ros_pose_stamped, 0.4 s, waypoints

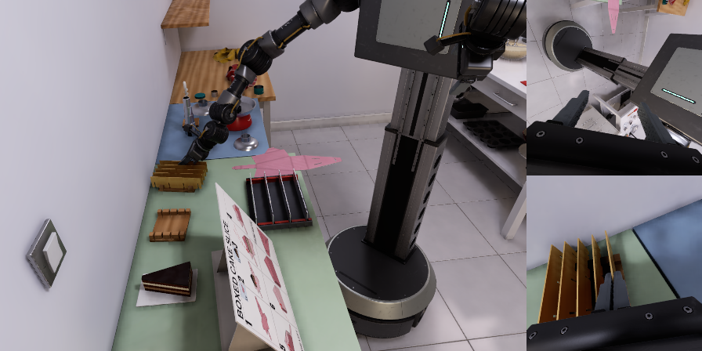R 543 -654 50, 43 -59 -68, -81 -59 1, 2. L 376 202 567, -61 -35 -71, -61 -35 70, 80. Base. Camera 1207 404 851, -59 -55 -59, -67 74 -3
right_pose: {position: {x: 0.5425, y: -0.6545, z: 0.0504}, orientation: {x: 0.819, y: -0.414, z: 0.353, w: 0.183}}
right_gripper: {position: 0.0019}
left_pose: {position: {x: 0.3763, y: 0.2016, z: 0.5671}, orientation: {x: 0.800, y: -0.463, z: -0.191, w: 0.330}}
left_gripper: {position: 0.0801}
base: {forward: 0.0000, left: 0.0000, turn_left: 0.000}

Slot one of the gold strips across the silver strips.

right_pose: {position: {x: 0.5416, y: -0.6526, z: 0.1039}, orientation: {x: 0.819, y: -0.414, z: 0.353, w: 0.182}}
right_gripper: {position: 0.0000}
left_pose: {position: {x: 0.3761, y: 0.2016, z: 0.5672}, orientation: {x: 0.800, y: -0.463, z: -0.191, w: 0.330}}
base: {forward: 0.0002, left: 0.0000, turn_left: -0.001}
